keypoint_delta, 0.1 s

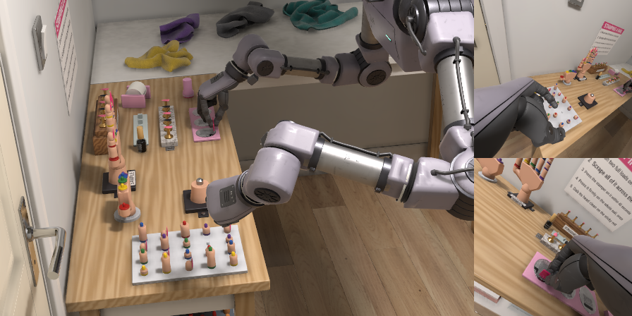R -109 914 1916, -9 100 -1, -99 -9 -11, 0, tips 15 39 124, 21 50 125, 5 50 125, -12 43 56, -28 40 51. L -35 767 1259, 20 69 70, 98 -16 -13, 23, tips 15 -20 125, 23 -73 125, 5 -43 74, -11 -40 66, -27 -38 59. Base. Camera 949, -2 47 88, 100 5 0

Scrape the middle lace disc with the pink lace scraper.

R504503490501500500501500500t504528488i498482490m500487492r500500500l500500500 L500500500504499500495501501t499500499i500500500m500500500r500500500l500500500 B500500500
